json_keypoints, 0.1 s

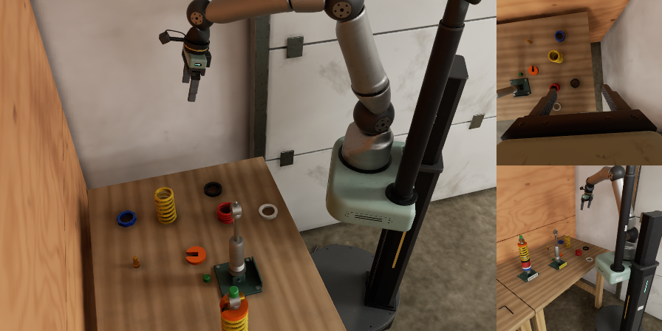R 570 76 389, 20 10 -97, 45 -90 0, 89. Base. Camera 157 1212 1168, 15 -73 -67, -98 -21 0
{"arm": {"points": [546.0, 63.5, 505.7, 545.7, 124.3, 388.8, 594.2, 26.7, 388.7]}, "base": [0.0, 0.0, 0.000]}

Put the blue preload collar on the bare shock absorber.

{"arm": {"points": [573.2, 68.4, 463.2, 572.5, 132.1, 348.7, 631.9, 45.5, 348.3]}, "base": [-0.1, 0.1, 0.000]}
